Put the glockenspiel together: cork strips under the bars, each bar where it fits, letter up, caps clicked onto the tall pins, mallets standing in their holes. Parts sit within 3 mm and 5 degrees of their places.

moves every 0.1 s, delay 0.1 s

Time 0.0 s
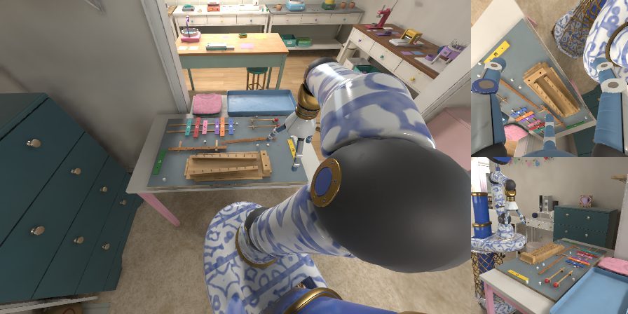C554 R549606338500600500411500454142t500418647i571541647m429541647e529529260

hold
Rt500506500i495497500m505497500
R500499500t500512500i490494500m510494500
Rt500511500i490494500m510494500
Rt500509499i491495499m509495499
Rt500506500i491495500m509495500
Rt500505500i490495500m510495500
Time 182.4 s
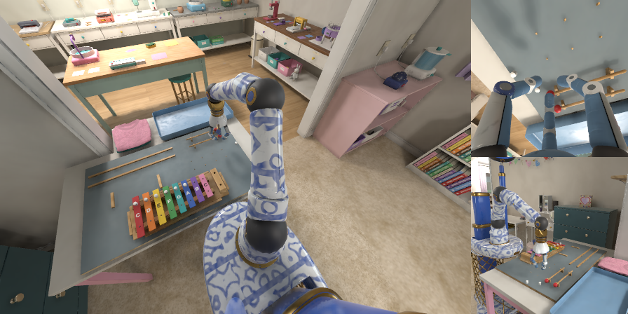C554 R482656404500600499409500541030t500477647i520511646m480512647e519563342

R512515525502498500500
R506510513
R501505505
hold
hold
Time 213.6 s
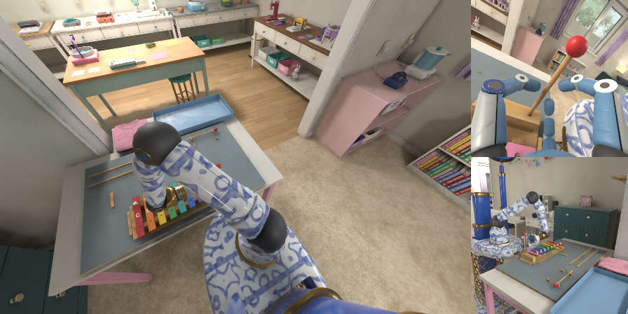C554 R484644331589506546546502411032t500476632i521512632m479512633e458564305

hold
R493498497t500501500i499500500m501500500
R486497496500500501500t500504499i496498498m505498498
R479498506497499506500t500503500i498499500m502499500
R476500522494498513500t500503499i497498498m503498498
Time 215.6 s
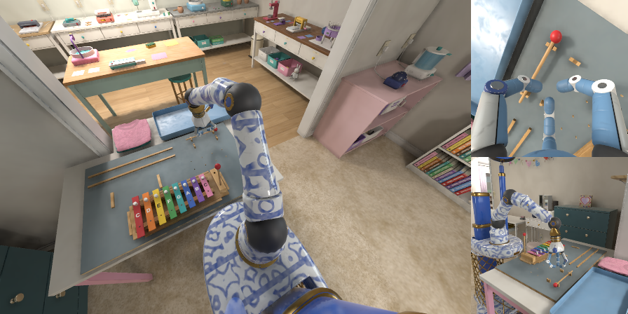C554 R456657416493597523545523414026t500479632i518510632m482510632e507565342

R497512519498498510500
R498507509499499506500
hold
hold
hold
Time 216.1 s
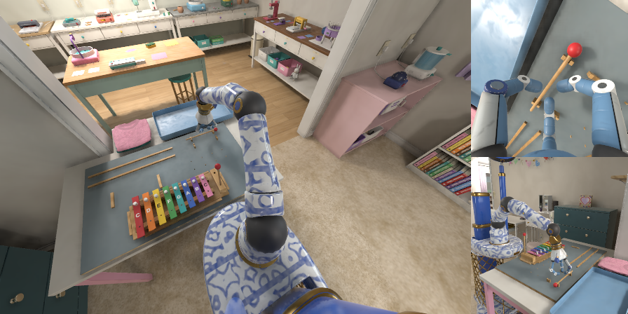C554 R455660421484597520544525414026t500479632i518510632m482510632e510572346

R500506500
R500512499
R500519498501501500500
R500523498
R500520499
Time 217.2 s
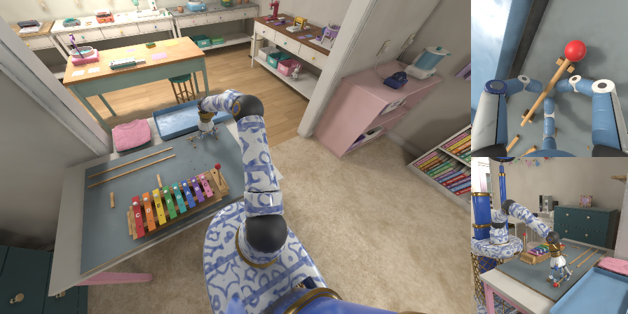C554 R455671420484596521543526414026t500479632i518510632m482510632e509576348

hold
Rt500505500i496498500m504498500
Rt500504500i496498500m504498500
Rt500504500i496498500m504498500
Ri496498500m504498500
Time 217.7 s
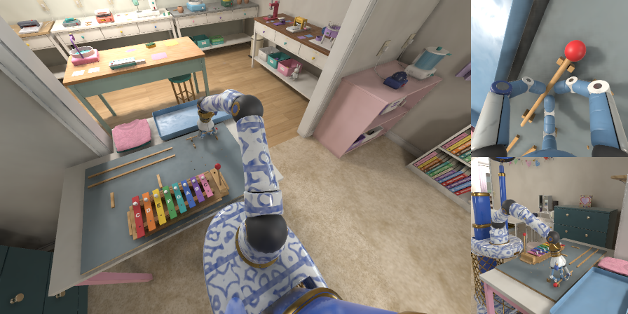C554 R455671420485596521544526414013t500486632i513508632m487507633e509576348

Rt500499500i496497500m504497500
Ri496497500m504497500
Ri496497500m505497500
Ri496497500m505497500
Ri495497499m505497499
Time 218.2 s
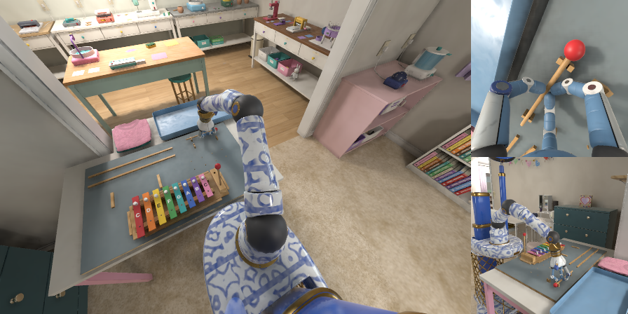C554 R455671420485596521544526414007t500485633i508505633m493505634e509576348

Rt500501499i499499498m501498498
Rt500503498i496497496m503497496
Rt500505497i494496494m506496494
R500496500
R500487500t500503499i496497497m504497497
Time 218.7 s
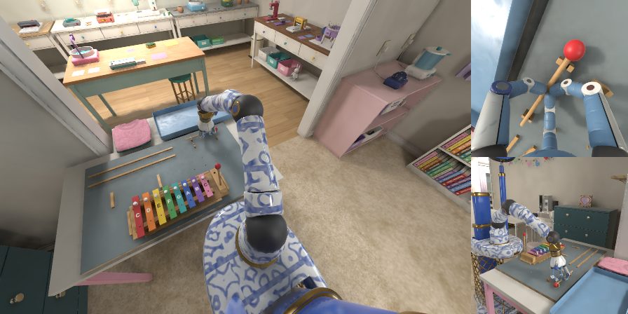C554 R455671420485596521544526414004t500486632i507505632m494505632e509575348

R500477499
R501470497501500499500
R502464493502501495500
R503460486502501491500
R505459476504502485500
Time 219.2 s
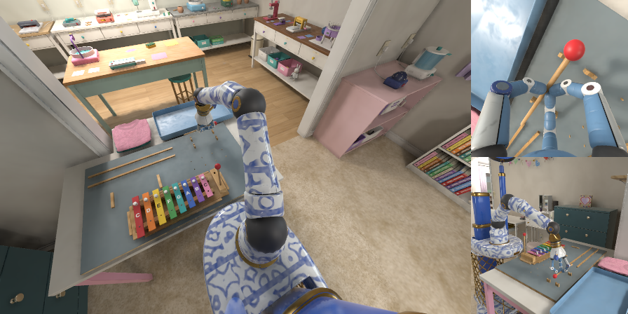C554 R456655417491597524544526414004t500486632i507505632m494505632e508565342

R508458466506503479500
R510459457508504473500
R512461452509504470500
R513466450510504468500
R513472448510505466500
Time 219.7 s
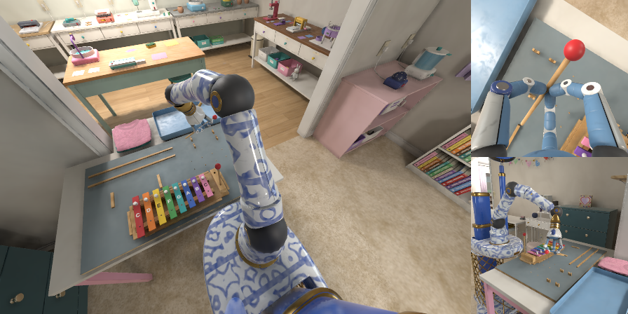C554 R463634396534586537549517415004t500486632i507505632m494505632e495547321

R513480448510505466500
R513486449511505466500
R514491449511505466500
R514497448512505466500
R514501450511504467500
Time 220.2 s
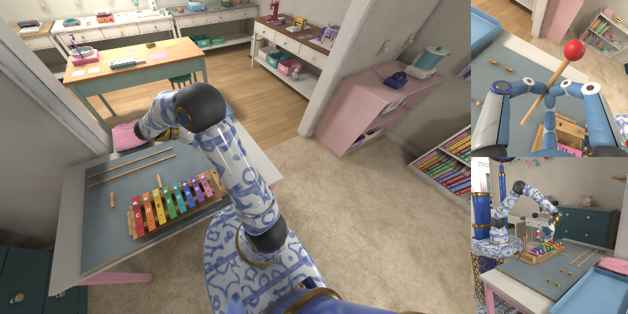C554 R471626369577544546549506413004t500486632i506505632m494505632e480548311

R513503455510504470500
R511504464509504476500e468522494
R508503474507503482500e472518490
R505502484504502489500e481511490
R502501493
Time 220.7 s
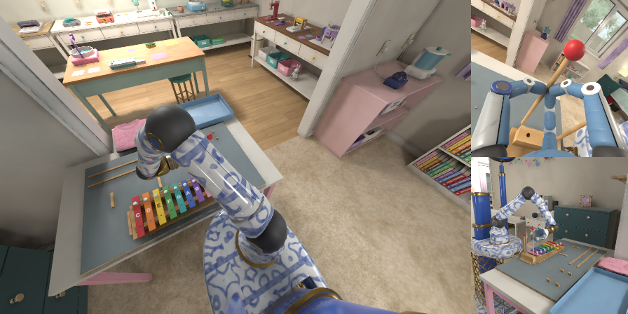C554 R477627352588506546546501411004t500486632i506505632m494505632e466557306

hold
hold
R500503492e496500493
R501507485500500501500e492500486
R501510485e492502488
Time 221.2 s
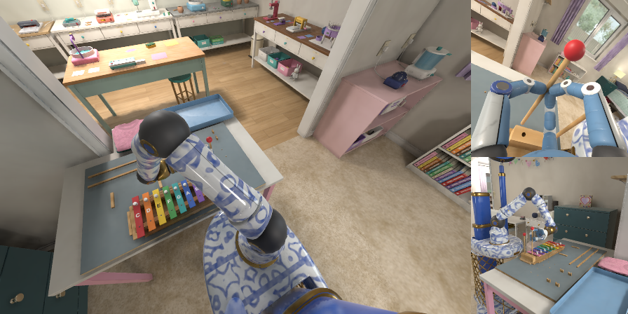C554 R477628350589505546546500411004t500486632i506505632m494505632e465557305

R501511489
R500507494500501501500
hold
hold
hold
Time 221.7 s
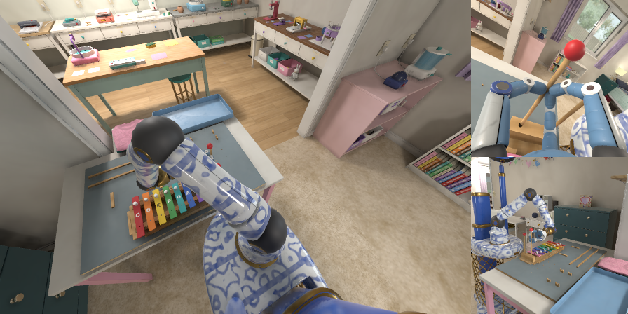C554 R477631346589507545545501411004t500486632i506505632m494505633e462558302

R501504500
R501507500
R500508500
R500508500i497497498
R500511500501500500500t500502499i498498498m503497498
R500515500
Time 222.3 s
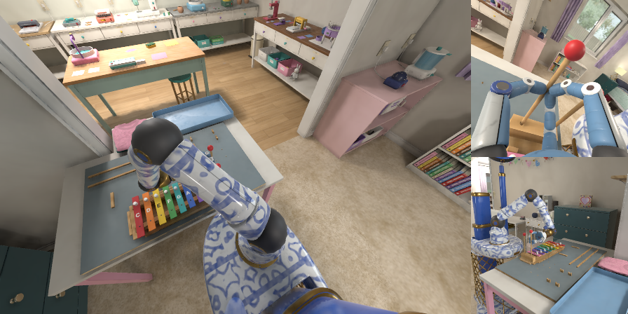C554 R477635346589506545545501411004t500486632i506505632m494505633e460561303

R500517500502499500500m502498498
R500517500502499500500
R500514500
R500510500
R501505500499500500500
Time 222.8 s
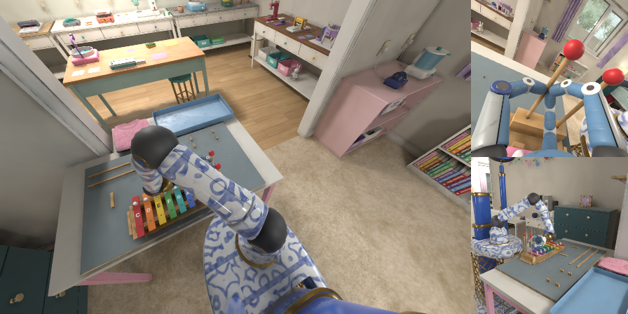C554 R477643346589505546546504411005t500486632i507505632m494505633e456567304

R501503501498500500500
hold
R500501501499500501500i498498499
hold
R500500500
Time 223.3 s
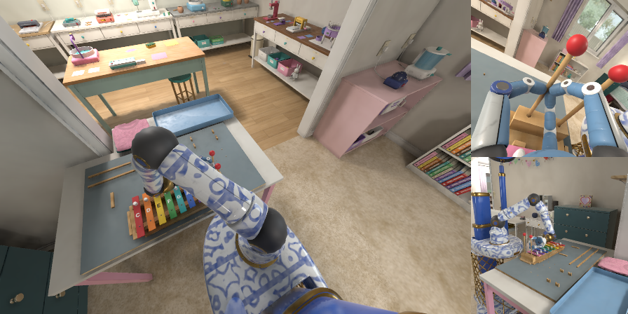C554 R477644346589506546546502411005t500486632i507505632m494505633e456567305

Rt500501500
Rt500499500i502500499m498500499
Rt500494501i509504500m491504500
Rt500491502i513507500m486507500
Rt500492500i512507500
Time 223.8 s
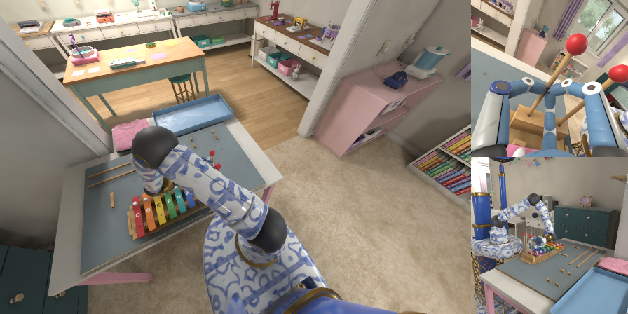C554 R477644346589506546546502411012t500482633i511506632m489506632e456567305

Ri507504500
hold
Ri501501501
hold
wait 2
R492498497t500495500i505502500m495503500
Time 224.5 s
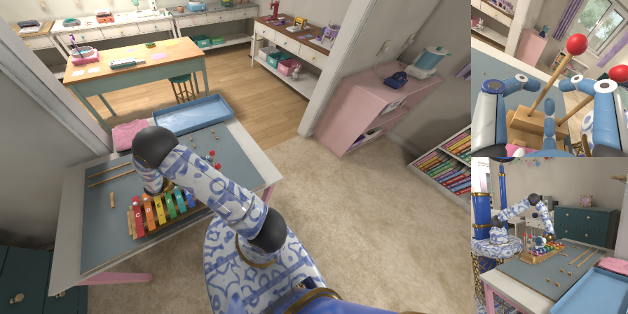C554 R477644346589506546546502411032t500476632i520512633m479512633e456567305

R483495496t500490503i510505503m490505503
R473488505t500487507i512506507m488507507e495503494
R470482520499500501500t500491506i509505506e498501498
R477479537494500511500t500496503e513486507
R489480548488500522500t500498501
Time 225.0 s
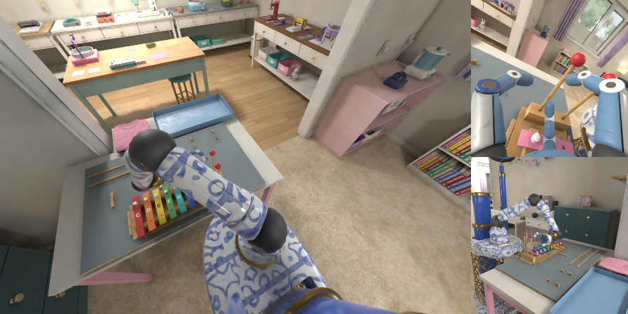C554 R465638353588513545545502411059t500463639i532518639m467519639e457566305

R502484546484500531500t500498501
R511488538482500536500t500501500
R515491533481499539500t500501499
R517493531480499540500t500501500
R517494530480500540500t500499500
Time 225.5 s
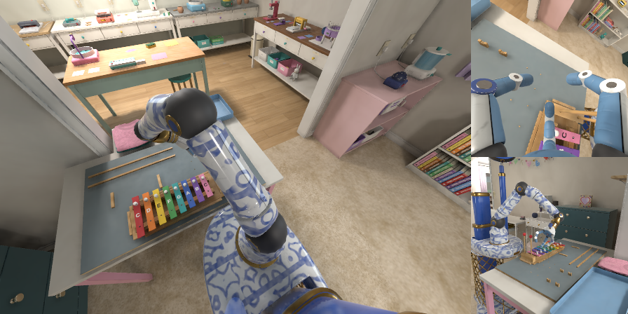C554 R468634371565569532544500410059t500463639i533519639m467519640e479549310

R518494530480500540500t500499501
R517496529482500538500
R515499527484500534500e547501520
R511506519489500524500e541508524
R507509511494501514500e533510521
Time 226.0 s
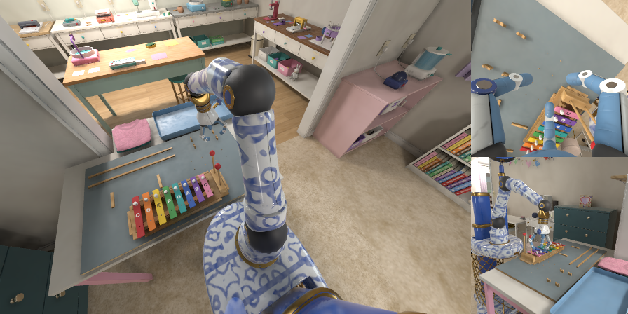C554 R475634385509599504545500410060t500462640i533519639m467519640e506541316

R503507504497501507500e520507513
hold
hold
hold
R495498494501500497500t500502498i497499497m503498497
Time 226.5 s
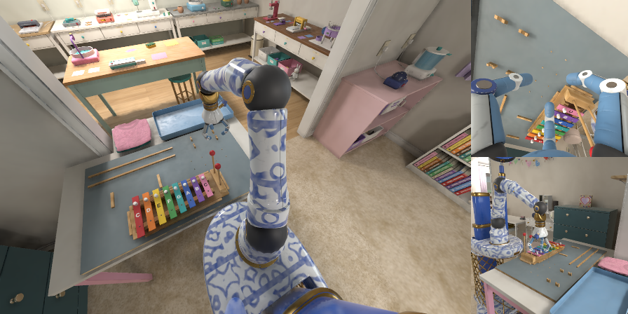C554 R475636387500600500544500410060t500462640i533519639m467519640e515544322

R489495487503500494500t500508493i492496493m507496493
R479492476506499488500t500512493i489494494m510494493
R472490468508499484500t500509495i491495496m509495496
R465488461510500480500i498499499m502499499
R462486456512500477500t500502500i497498500m503498500
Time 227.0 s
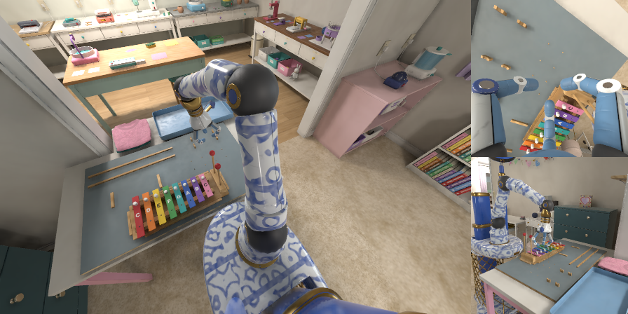C554 R466632376519598510545500410037t500474633i523513633m477513633e508541316

R463487455513500475500t500502500i498499500
R466490456513500473500t500495503i493496497m507496497
R476497461513500472500t500492502i499499500m501499500
R488504466514499472500t500500499
R501511471514499471500t500506498i502501501m498501501
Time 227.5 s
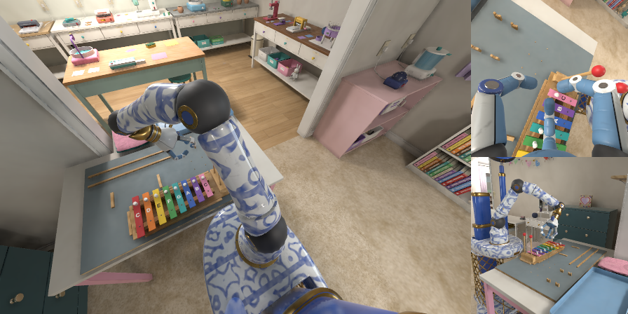C554 R452627353562571533545501411035t500469634i519511632m480511632e481546308

R511516477514500471500t500507498
R521522483514500471500
R527525486514500471500e462533497
R528524489512500474500e462533490
R525521492510500478500e466530485
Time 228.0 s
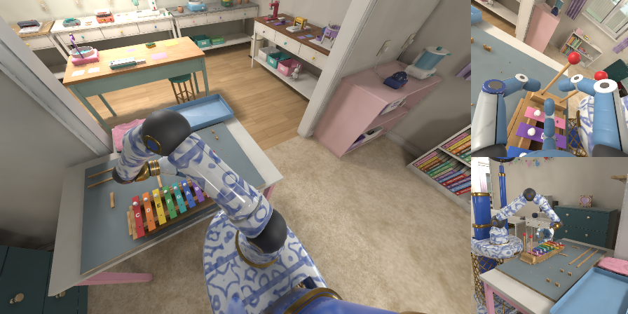C554 R463637344587522545546500411032t500476632i520512633m479512633e461562305

R520516494508500484500e474525487
R513510496505500490500e483518492
R507505498502500495500e492509496
hold
hold
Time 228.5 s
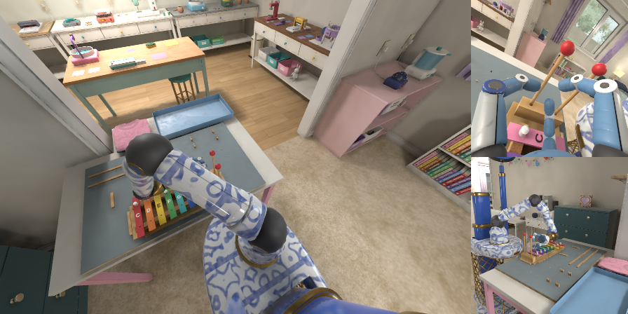C554 R469641342589503546546500411032t500476632i520512633m479512633e453569301

hold
R506500502500501500500
R511500505e501497498
R516500508500501500500e501495494
R516499508e502495497
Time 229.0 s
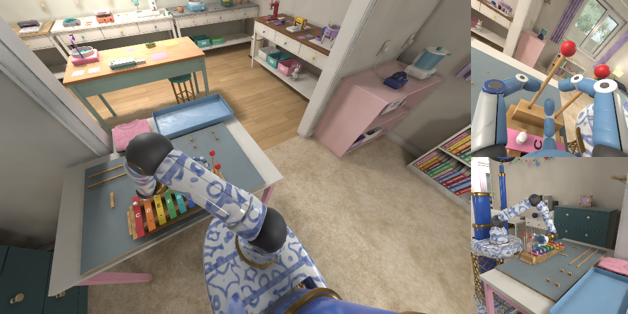C554 R473642344589503545545500411032t500476632i520512633m479512633e453568301

R514499507e504495501
R511499506
R506500503
hold
hold
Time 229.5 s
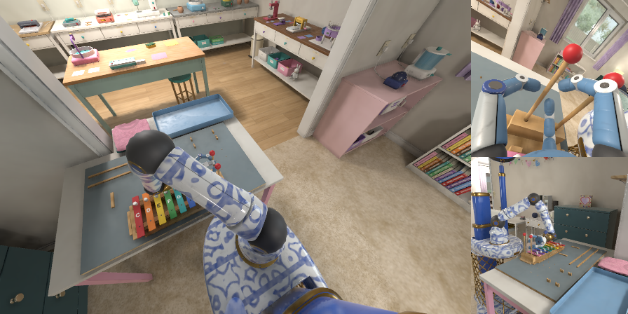C554 R477641347589503545545500411032t500476632i520512633m479512633e455567301

Rt500502500i498499500m503499500
Rt500504500i496498500m504498500
R499500500t500504500m504498500
Rt500504500i496497500m504497500
Rt500503500i496497500m504497500
Rt500503500i496497500m504497500
Rt500504500i495498500m505498500
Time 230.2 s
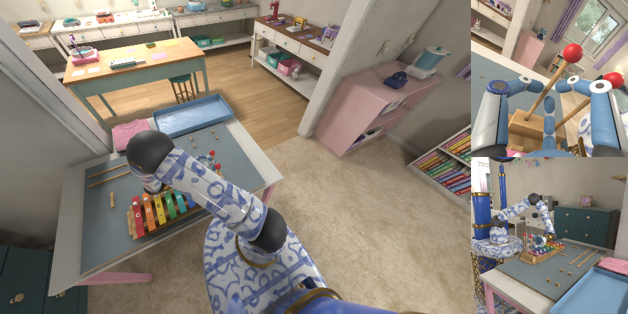C554 R477641347589503545545500411020t500481633i516509633m484509633e455567301

Rt500504500i495498500m505498500
Rt500504500i495498500m505498500
Rt500504500i495497500m505497500
Rt500499500i495497500m504497500
Ri495497500m505497500
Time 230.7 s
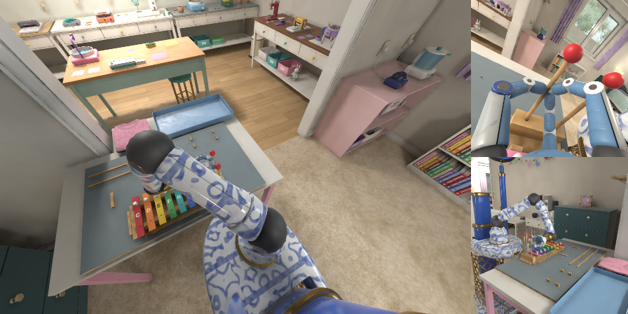C554 R477641347589503545545500411007t500486633i509506633m491506633e455567301

Rt500501499i497498499m503498499
Rt500504498i498498497m503498497
Rt500506497i496497495m504497495
hold
Rt500505498
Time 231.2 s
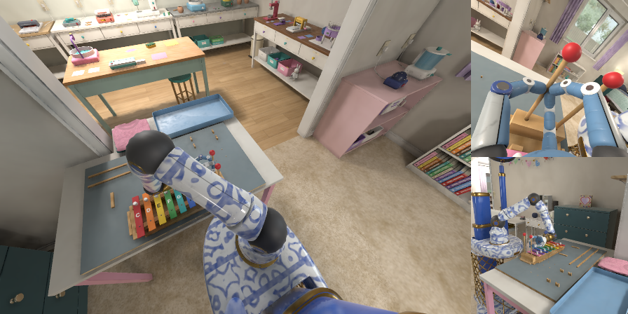C554 R477641347589503545545500411004t500486633i507505633m493505633e455567301

R500500499
hold
hold
hold
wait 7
R498498499503500498500
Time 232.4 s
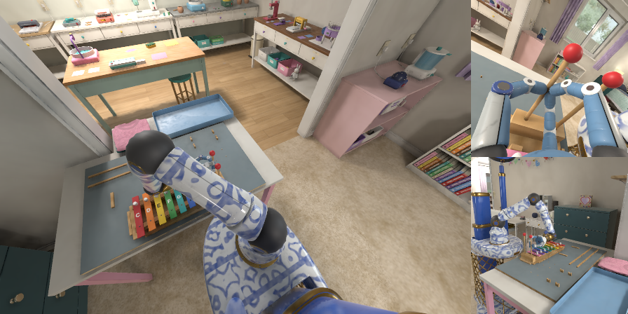C554 R477641346589503545545500411004t500487633i507505633m493505633e455567301

R497497498505500496500
R497501499m504497497
R499504500t500504498i497497497
R501504501499500500500m503497497
R501501502497500501500t500503499
